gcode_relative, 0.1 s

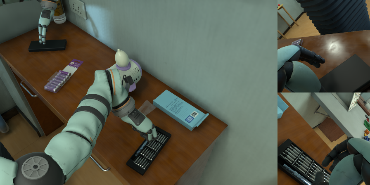R 624 -197 62, 6 3 -100, 46 -89 0, 6, tips 15 26 90, 15 53 92, 5 37 62. L 452 459 56, -23 8 -97, 35 94 -1, 80, tips 13 7 104, 18 -85 106, 3 -85 106. Base. Camera 449 -553 678, 28 62 -73, 91 -42 -1

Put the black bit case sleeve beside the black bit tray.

T1 G91 G1 X0.0 Y0.0 Z0.0 A0.0 B0.0 C0.0 S5.6
T2 G91 G1 X0.3 Y0.0 Z-0.7 A-0.1 B0.2 C0.0 S79.8
